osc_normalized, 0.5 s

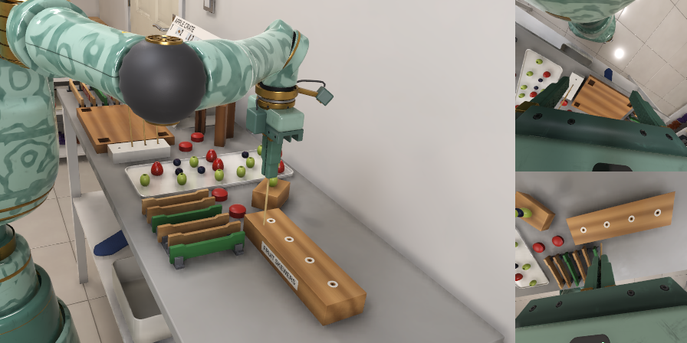R 325 -486 182, 2 0 -100, -33 -94 0, 3. L 255 138 282, 0 0 -100, 0 100 0, 110. Base. Camera -282 -969 548, 69 58 -43, 67 -74 8

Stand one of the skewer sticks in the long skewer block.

[-0.042, -0.716, -0.038, 0.002, 0.024, 0.002, 1.00, 0.000, 0.000, 0.000, 0.000, 0.000, 0.000, -1.00, 0.000, 0.000, 0.000]
